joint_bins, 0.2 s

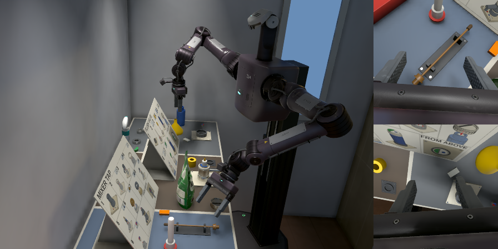R joints 137 56 -132 126 -75 19 -28, 388 -249 245, 0 1 -100, 1 -100 -1, 61. L joints 23 95 -63 125 -10 -46 -67, 444 415 108, 66 26 -70, 37 -93 0, 90. Torso joints 763. Base. Camera 814 1282 860, -27 -87 -41, -96 28 4

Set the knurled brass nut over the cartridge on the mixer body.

129 146 114 112 121 117 71 142 128 128 128 128 128 128 128 210 128 128 128 128
